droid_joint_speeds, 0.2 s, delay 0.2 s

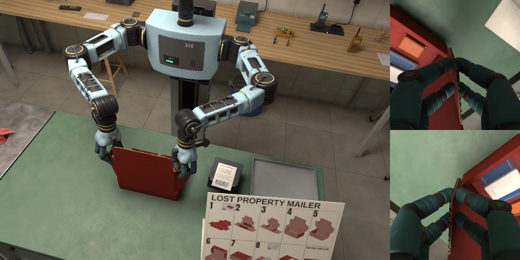R joints 90 31 -88 81 81 -85 -90, 584 -142 1001, 19 0 -98, -75 64 -15, 0, tips 19 -6 130, 19 6 130, -19 6 130, -19 -7 131. L joints 97 30 -97 81 87 -80 -88, 582 135 1001, 19 1 -98, 75 65 15, 0, tips 19 5 131, 19 -8 131, -19 -6 130, -19 7 130. Torso joints 720. Base. Camera 1163 267 1882, -66 -12 -74, -23 97 5

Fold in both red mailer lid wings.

[-0.05, 0.15, 0.04, 0.30, 0.02, 0.14, 1.21, 1.00, 0.000, 0.000, 0.000, 0.000, 0.000, 0.000, 0.000, 0.000, 0.000, 0.000, 0.000, 0.000, -0.05, 0.14, 0.07, 0.26, 0.01, 0.13, 1.20, 1.00, 0.000, 0.000, 0.000, 0.000, 0.000, 0.000, 0.000, 0.000, 0.000, 0.000, 0.000, 0.000, -0.002, 0.000, 0.000, 0.00]
